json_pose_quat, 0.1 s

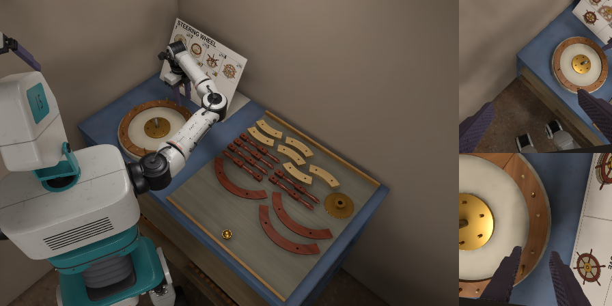R 525 -468 115, 0 0 -100, 42 -91 0, 44. L 417 52 529, 27 -25 -93, -23 -95 19, 128. Base. Camera -639 -185 1311, 55 -24 -80, -39 -92 0
{"right": {"position": [0.525, -0.468, 0.115], "rotation": [0.002, 0.977, 0.213, 0.000], "gripper": 0.044}, "left": {"position": [0.417, 0.052, 0.529], "rotation": [0.111, 0.977, -0.102, 0.150], "gripper": 0.128}, "base": [0.000, 0.000, 0.000]}

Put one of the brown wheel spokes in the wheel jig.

{"right": {"position": [0.485, -0.486, 0.127], "rotation": [0.000, 0.977, 0.213, -0.002], "gripper": 0.029}}
